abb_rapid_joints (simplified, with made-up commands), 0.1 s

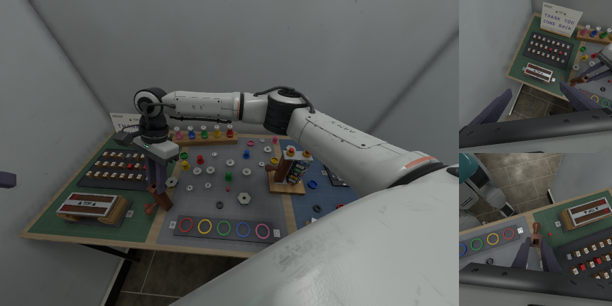R joints 80 9 -83 72 -81 82 -62, 456 69 936, -21 31 -93, 83 56 0, 27. L joints 146 71 -120 121 -79 87 47, 428 320 1138, 37 0 -93, 0 -100 0, 128. Torso joints 393. Base. Head -25 48. Camera 141 -33 1360, 61 -28 -74, -42 -91 0
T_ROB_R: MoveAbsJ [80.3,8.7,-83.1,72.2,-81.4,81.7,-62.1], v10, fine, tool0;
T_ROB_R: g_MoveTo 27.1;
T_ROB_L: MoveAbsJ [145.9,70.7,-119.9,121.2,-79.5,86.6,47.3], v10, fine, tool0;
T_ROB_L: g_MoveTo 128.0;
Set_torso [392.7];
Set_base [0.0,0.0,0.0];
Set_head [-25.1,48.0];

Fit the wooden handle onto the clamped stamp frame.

T_ROB_R: MoveAbsJ [81.9,8.9,-82.2,72.9,-80.3,83.2,-61.2], v80, fine, tool0;
T_ROB_R: g_MoveTo 0.3;
T_ROB_L: MoveAbsJ [145.9,70.8,-119.9,121.3,-79.5,86.6,47.3], v10, fine, tool0;
Set_base [-0.1,0.0,0.0];
Set_head [-25.0,48.0];
